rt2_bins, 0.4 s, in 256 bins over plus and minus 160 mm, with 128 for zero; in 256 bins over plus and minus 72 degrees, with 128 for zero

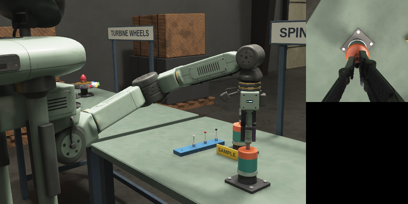R 667 -346 156, 0 0 -100, 85 53 0, 9. Base. Camera -276 -879 502, 69 69 -21, 70 -71 -3

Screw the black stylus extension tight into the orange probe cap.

0 128 128 128 128 128 125 255 128 128 128
